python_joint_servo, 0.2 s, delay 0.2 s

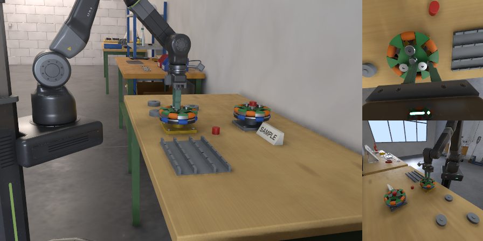R joints 31 35 100 0 45 10, 392 -279 105, 0 0 -100, -67 -75 0, 31. Torso joints 480. Base. Camera -584 -1010 388, 78 56 -27, 59 -80 3
arm.servo_j([0.546, 0.619, 1.740, 0.002, 0.779, 0.182])
arm.gripper.move(0.031)
torso.move(0.480)
base.move(0.000, 0.000, 0.000)

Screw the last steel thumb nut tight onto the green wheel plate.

arm.servo_j([0.545, 0.621, 1.740, -0.005, 0.780, -0.715])
